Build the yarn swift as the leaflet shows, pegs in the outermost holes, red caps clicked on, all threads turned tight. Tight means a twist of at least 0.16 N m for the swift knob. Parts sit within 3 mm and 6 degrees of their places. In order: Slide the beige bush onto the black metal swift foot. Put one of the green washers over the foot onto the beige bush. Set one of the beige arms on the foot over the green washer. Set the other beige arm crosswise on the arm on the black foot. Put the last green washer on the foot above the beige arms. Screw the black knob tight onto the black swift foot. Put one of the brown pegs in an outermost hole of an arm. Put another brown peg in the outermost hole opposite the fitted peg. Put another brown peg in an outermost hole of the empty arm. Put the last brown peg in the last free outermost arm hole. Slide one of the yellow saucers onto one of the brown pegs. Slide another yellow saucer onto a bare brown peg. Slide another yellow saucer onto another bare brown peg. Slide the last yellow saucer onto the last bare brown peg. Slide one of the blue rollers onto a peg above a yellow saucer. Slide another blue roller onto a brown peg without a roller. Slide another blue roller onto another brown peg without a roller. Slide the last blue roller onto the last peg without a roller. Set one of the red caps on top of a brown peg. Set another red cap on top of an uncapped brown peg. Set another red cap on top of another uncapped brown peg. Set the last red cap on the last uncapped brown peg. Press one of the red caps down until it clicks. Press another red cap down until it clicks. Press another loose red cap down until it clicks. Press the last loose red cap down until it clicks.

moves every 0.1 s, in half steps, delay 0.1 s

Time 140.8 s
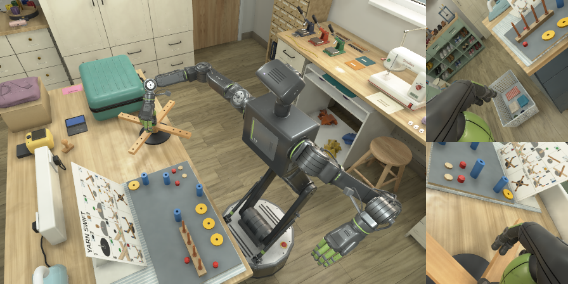C546 R416759531500600500482500402046t521519624i524579625m506580625r490540566l479539560e486707584 L598732354501600500592499540096t515512623i521394624m504394625r487393622l472396602e662734396

R474502495t491499500
R480502491t493496501
R475500513t499495501
R472498543t503495501
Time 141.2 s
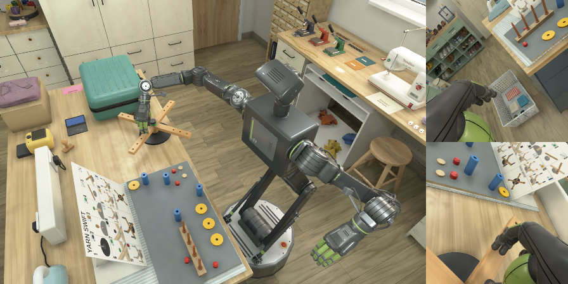C546 R411759530500600500483500401046t511519624i524579625m506580625r490540566l479539560e482711580 L597732354501600500592499540096t515512623i521394624m504394625r487393622l472396602e662734396

R496498559
R524496558
R540496543t501499500
R541498522
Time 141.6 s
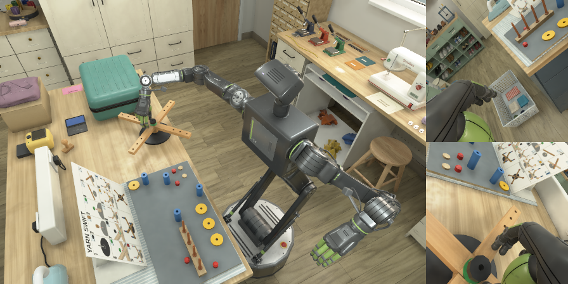C546 R412759543500600500483500402050t515515625i524579625m506580625r490540566l479539560e486708583 L597732354501600500592499540096t515512623i521394624m504394625r487393622l472396602e662734396

R526498505
R509498499
hold
hold
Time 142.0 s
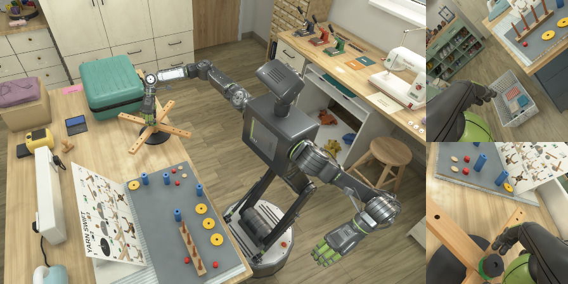C546 R416759544500600500483500402050t515515625i524579625m506580625r490540566l479539560e489705585 L597732354501600500592499540096t515512623i521394624m504394625r487393622l472396602e662734396

hold
hold
Rt500505500i500495500m500496500
hold
Rt500505500i500495500m500496500
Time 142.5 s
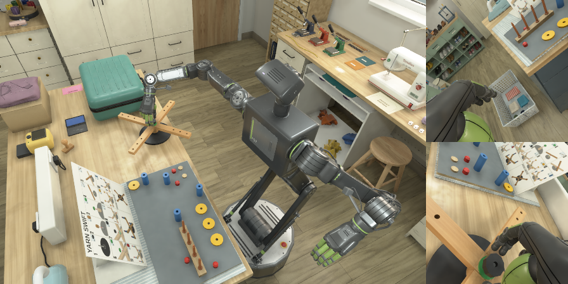C546 R416759544500600500483500402045t515517625i524577625m506578625r490540566l479539560e489705585 L597732354501600500592499540096t515512623i521394624m504394625r487393622l472396602e662734396

Rt500505500i500495500m500496500
Rt500504500i500495500m500496500
Rt500504500i500495500m500496500
Rt500505500i500495500m500496500
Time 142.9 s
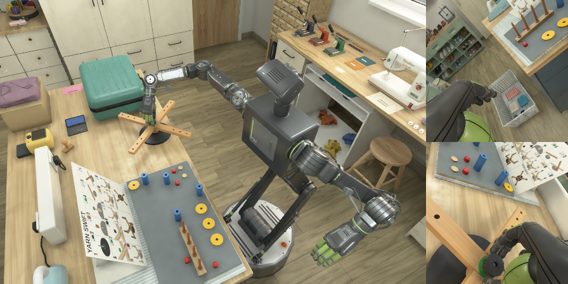C546 R416759544500600500483500402033t515523625i524570625m506572625r490540566l479539560e489705585 L597732354501600500592499540096t515512623i521394624m504394625r487393622l472396602e662734396

Rt500505500i500498500m500496500
Rt500500499i500501500m500496501
Rt500502499i500499499m500501500
Rt501518496i499491498m500494498r500501498l500501499
Rt503532489i498484495m500487494r500500497l501500497
Rt504537485i497481494m500483493r500500497l501500497
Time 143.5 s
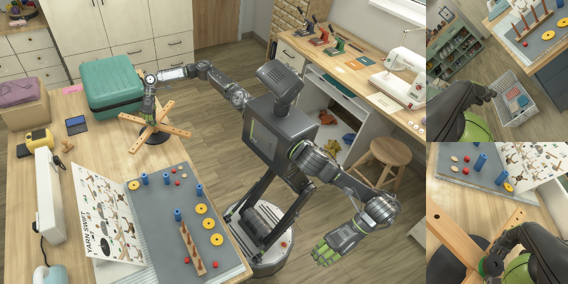C546 R416759544500600500483500402027t515526624i524568625m506569625r490540565l479539558e489705585 L597732354501600500592499540096t515512623i521394624m504394625r487393622l472396602e662734396

Rt504536485r500500497l501501497
Rt505536485i497480494m499483493r500500497l501500497
Rr500500497l500500498
Rt504529489i498484496m499487495r500500497l500500498
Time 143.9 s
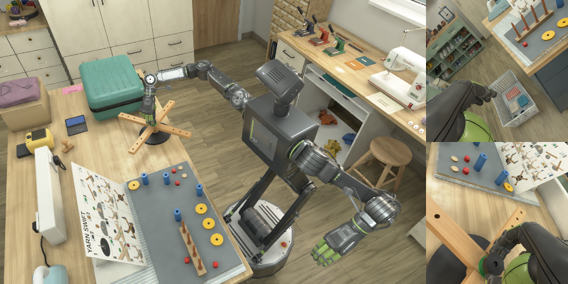C546 R416759544500600500483500402026t514527624i524568625m506568625r491540561l479539555e489705585 L597732354501600500592499540096t515512623i521394624m504394625r487393622l472396602e662734396

Rr500500497l500500498
R499498498500502500500l500501498
R499500498500514500500r499501498l500501498
R501504497500526500500
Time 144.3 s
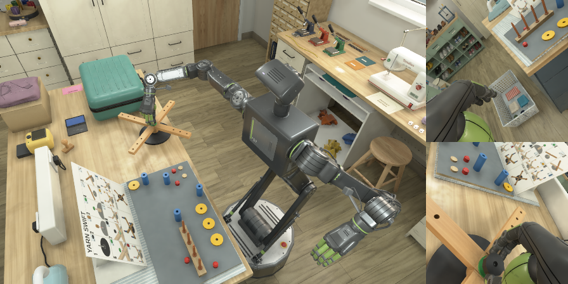C546 R416759544500600500478500402026t514527624i524568625m505568625r490540558l479540552e489704586 L597732354501600500592499540096t515512623i521394624m504394625r487393622l472396602e662734396

R501504497501532502500l500501499
R499502498501532502500t505531489i498483495m500486495r500501499
R499502498500532500500t505535486i498481494m500485494l500501499
R499502498500532500500t506538483i497479493m500483493r500502499e521488511
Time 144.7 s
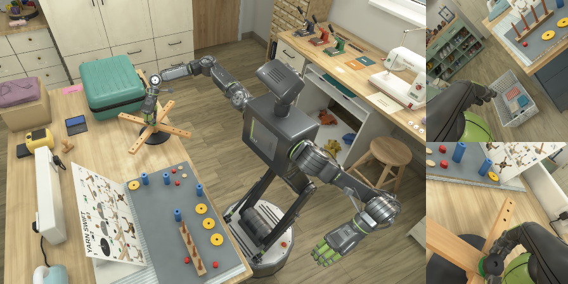C546 R416759544500600500456500410026t515527624i524568625m505568625r490541557l478541551e494699588 L597732354501600500592499540096t515512623i521394624m504394625r487393622l472396602e662734396

R498502497500532500500t506540482i497478492m500482492
R498502497500532500500
R499502498500534500500
R499502498503534501500
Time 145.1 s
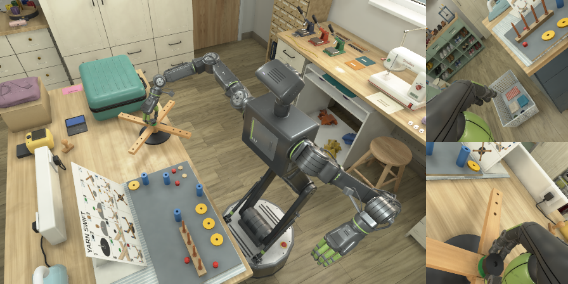C546 R416759544500600499438499422026t514527624i525567625m506568625r490543556l478542551e497697590 L597732354501600500592499540096t515512623i521394624m504394625r487393622l472396602e662734396

R499502498503532501500
R499502498500532500500
R499502498500532500500
R499502498502532499500
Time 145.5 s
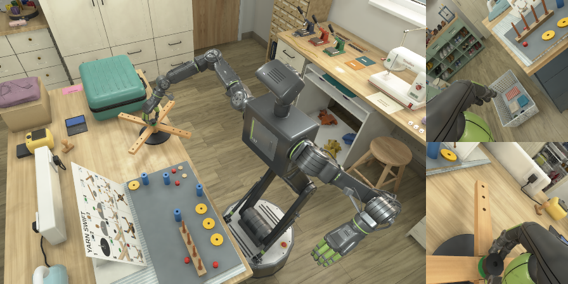C546 R416759544500600500421500439026t514527624i525567625m506568625r490543556l478542551e500693590 L597732354501600500592499540096t515512623i521394624m504394625r487393622l472396602e662734396

R496502498502532499500
R497502499501532502500t508540481
R497502499501532502500
R496502498500532500500
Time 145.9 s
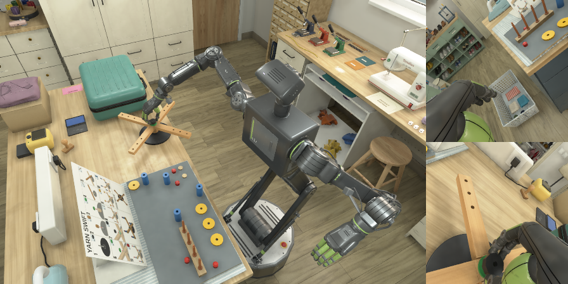C546 R416759544500600500408500460026t514527624i525567625m506568624r490543556l478542551e501688590 L597732354501600500592499540096t515512623i521394624m504394625r487393622l472396602e662734396

R496502498500534500500
R496502498500534500500
R496502498501532502500
R496502498501532502500
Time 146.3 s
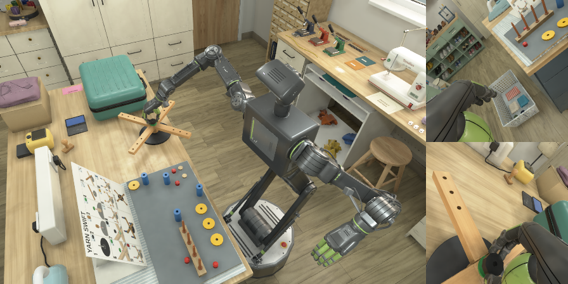C546 R416760544500600499401500484026t515527624i525567625m506567624r490543556l478542551e500687589 L597732354501600500592499540096t515512623i521394624m504394625r487393622l472396602e662734396

R496502498502532499500
R496500498502532499500
R496500498501534502500
R497500499501534502500
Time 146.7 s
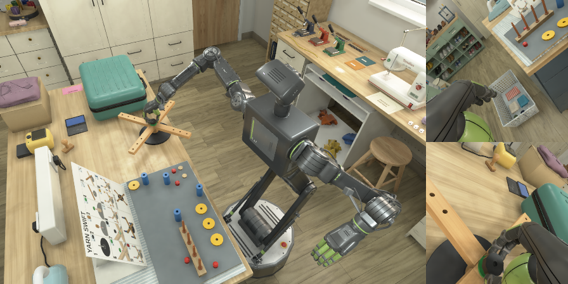C546 R416760544500600500400500508026t515527624i525567625m506567624r490543556l478542551e498689589 L597732354501600500592499540096t515512623i521394624m504394625r487393622l472396602e662734396

R497500499500532500500t509540481i495479492
R495500499500532500500
R495500499500532500500
R496500500501534502500
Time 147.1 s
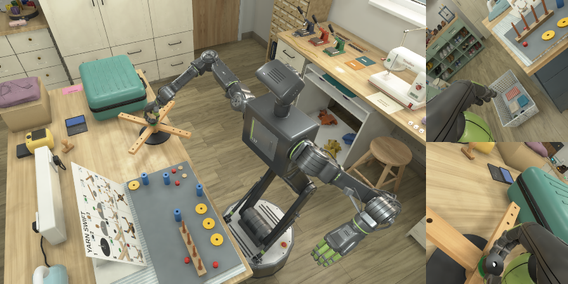C546 R416760544500600499406500534026t515527624i523568625m506567624r490543556l478542551e494694588 L598732354501600500592499540096t515512623i521394624m504394625r487393622l472396602e662734396

R496500500503534501500
R496500500502532499500
R496500500500520500500
hold
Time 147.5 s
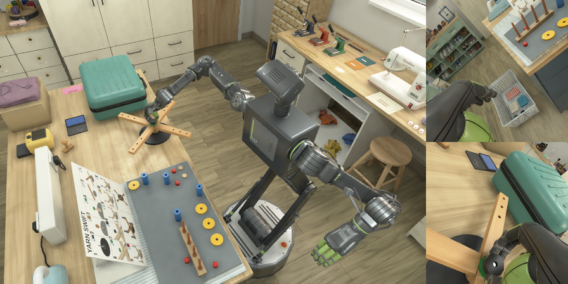C546 R416760544500600499414500552026t514527624i523568625m506568624r490543556l478542551e491699586 L597732354501600500592499540096t515512623i521394624m504394625r487393622l472396602e662734396

hold
R498500501502518499500
R498500501502530499500
R498500501500522500500
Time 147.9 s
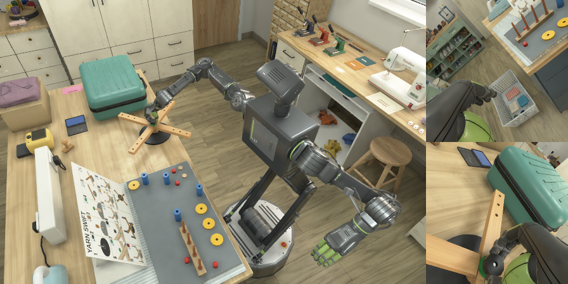C546 R416760543500600499421500561026t514527624i523567625m506568625r490543556l478542551e488704585 L597732354501600500592499540096t515512623i521394624m504394625r487393622l472396602e662734396

hold
R499500503502504499500
hold
hold
